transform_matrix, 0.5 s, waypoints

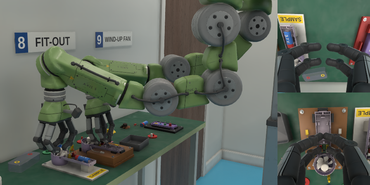R 465 192 864, -25 0 -97, 1 100 0, 0, tips 18 -7 146, 18 6 146, -18 13 147, -18 -13 147. L 453 433 901, 0 0 -100, 1 100 0, 9, tips 18 13 131, 18 -13 131, -18 -12 131, -18 12 131. Base. Camera -231 1123 1255, 50 -84 -19, -86 -51 2
right matrix: -0.968 0.008 -0.252 0.465 0.007 1.000 0.004 0.192 0.252 0.002 -0.968 0.864; gripper: 0.000; thumb: 0.018 -0.007 0.146; index: 0.018 0.006 0.146; middle: -0.018 0.013 0.147; ring: -0.018 -0.013 0.147
left matrix: -1.000 0.006 -0.002 0.453 0.006 1.000 0.002 0.433 0.002 0.002 -1.000 0.901; gripper: 0.009; thumb: 0.018 0.013 0.131; index: 0.018 -0.013 0.131; middle: -0.018 -0.012 0.131; ring: -0.018 0.012 0.131
base: 0.000 0.000 0.000

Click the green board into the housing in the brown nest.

right matrix: -0.966 0.008 -0.258 0.465 0.008 1.000 0.002 0.192 0.258 0.000 -0.966 0.862; gripper: 0.012; thumb: 0.018 -0.014 0.147; index: 0.018 0.014 0.147; middle: -0.018 0.015 0.147; ring: -0.018 -0.014 0.146
left matrix: -1.000 0.016 -0.001 0.453 0.016 1.000 -0.002 0.433 0.001 -0.002 -1.000 0.902; thumb: 0.018 0.013 0.130; index: 0.018 -0.012 0.131
base: -0.001 0.000 0.000
